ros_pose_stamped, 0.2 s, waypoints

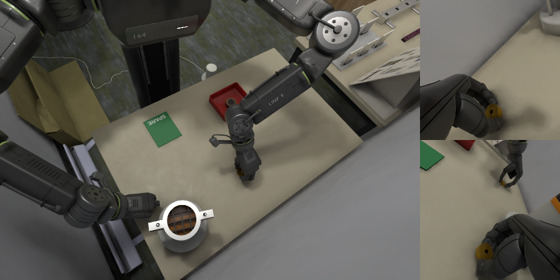R 493 -191 16, 0 0 -100, 18 98 0, 19, tips 12 22 104, 20 54 105, 5 52 105, -8 34 49, -18 33 44. L 501 118 15, 0 0 -100, -99 -17 0, 19, tips 13 -23 104, 20 -54 105, 5 -55 106, -8 -34 49, -18 -34 44. Base. Camera 640 -125 722, -35 24 -90, 38 92 10
right_pose: {position: {x: 0.4928, y: -0.1907, z: 0.0156}, orientation: {x: -0.091, y: -0.996, z: 0.002, w: 0.001}}
right_gripper: {position: 0.0187}
right_thumb: {thumb_x: 0.0118, thumb_y: 0.0220, thumb_z: 0.1041}
right_index: {index_x: 0.0204, index_y: 0.0543, index_z: 0.1051}
right_middle: {middle_x: 0.0048, middle_y: 0.0524, middle_z: 0.1047}
right_ring: {ring_x: -0.0081, ring_y: 0.0341, ring_z: 0.0486}
right_little: {little_x: -0.0176, little_y: 0.0329, little_z: 0.0440}
left_pose: {position: {x: 0.5011, y: 0.1181, z: 0.0150}, orientation: {x: -0.763, y: 0.646, z: 0.000, w: 0.000}}
left_gripper: {position: 0.0190}
left_thumb: {thumb_x: 0.0133, thumb_y: -0.0230, thumb_z: 0.1043}
left_index: {index_x: 0.0203, index_y: -0.0543, index_z: 0.1049}
left_middle: {middle_x: 0.0047, middle_y: -0.0550, middle_z: 0.1061}
left_ring: {ring_x: -0.0085, ring_y: -0.0337, ring_z: 0.0487}
left_little: {little_x: -0.0178, little_y: -0.0341, little_z: 0.0437}
base: {forward: 0.0000, left: 0.0000, turn_left: 0.000}

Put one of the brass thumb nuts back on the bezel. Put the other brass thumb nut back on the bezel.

right_pose: {position: {x: 0.4928, y: -0.1913, z: 0.0167}, orientation: {x: -0.091, y: -0.996, z: 0.002, w: 0.001}}
right_gripper: {position: 0.0037}
right_thumb: {thumb_x: 0.0130, thumb_y: 0.0313, thumb_z: 0.1020}
right_index: {index_x: 0.0195, index_y: 0.0490, index_z: 0.1036}
right_middle: {middle_x: 0.0048, middle_y: 0.0490, middle_z: 0.1032}
right_ring: {ring_x: -0.0082, ring_y: 0.0349, ring_z: 0.0478}
right_little: {little_x: -0.0172, little_y: 0.0337, little_z: 0.0438}
left_pose: {position: {x: 0.5021, y: 0.1177, z: 0.0244}, orientation: {x: -0.763, y: 0.646, z: 0.001, w: 0.000}}
left_gripper: {position: 0.0043}
left_thumb: {thumb_x: 0.0133, thumb_y: -0.0339, thumb_z: 0.1014}
left_index: {index_x: 0.0198, index_y: -0.0509, index_z: 0.1040}
left_middle: {middle_x: 0.0047, middle_y: -0.0469, middle_z: 0.1031}
left_ring: {ring_x: -0.0080, ring_y: -0.0347, ring_z: 0.0472}
left_little: {little_x: -0.0177, little_y: -0.0351, little_z: 0.0431}
